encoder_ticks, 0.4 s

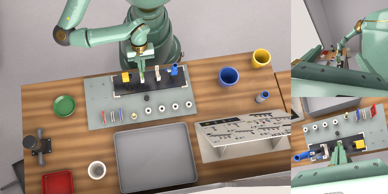R joints 28 55 -46 134 74 -121 -56, 373 -276 186, 36 -16 -92, -40 -92 0, 3. L joints 51 41 -25 109 -69 86 -97, 381 103 523, -26 -96 -7, -87 26 -42, 110. Torso joints 413. Base. Camera 794 -536 1367, -25 17 -96, 54 84 1
2365,2674,1522,3578,2889,670,1405,3,2632,2518,1761,3292,1261,3022,940,110,413,0,0,2048

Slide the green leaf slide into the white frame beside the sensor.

2357,2669,1517,3572,2872,674,1416,0,2632,2518,1761,3292,1261,3022,940,110,413,0,0,2048
